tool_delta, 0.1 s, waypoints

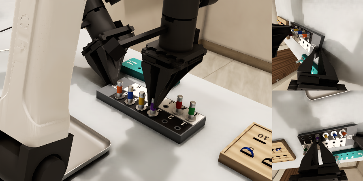R 51 325 520, -1 100 -1, -75 0 66, 9. L -30 352 628, 50 73 -47, -56 69 46, 15. Camera 373, 3 51 86, 100 -6 0

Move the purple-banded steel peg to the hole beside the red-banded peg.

R500500485501501500499 L500500500499500500499
